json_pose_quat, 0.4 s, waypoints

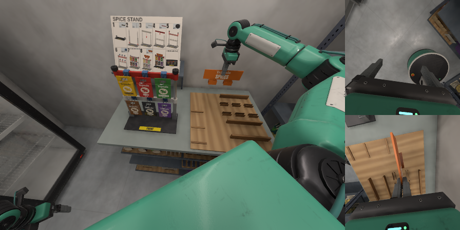R 567 -580 1142, 0 -1 -100, 85 -52 0, 3. L 343 438 823, 0 0 -100, 0 -100 0, 110. Base. Head -26 49. Camera 124 -34 1489, 59 -28 -75, -43 -90 0
{"right": {"position": [0.567, -0.580, 1.142], "rotation": [0.003, 0.872, 0.490, -0.001], "gripper": 0.003}, "left": {"position": [0.343, 0.438, 0.823], "rotation": [0.001, -1.000, -0.001, 0.001], "gripper": 0.110}, "base": [0.000, 0.000, 0.000], "head": [-0.447, 0.850]}

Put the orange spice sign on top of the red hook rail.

{"right": {"position": [0.583, -0.445, 1.208], "rotation": [-0.002, 0.872, 0.490, -0.004], "gripper": 0.000}, "head": [-0.445, 0.852]}
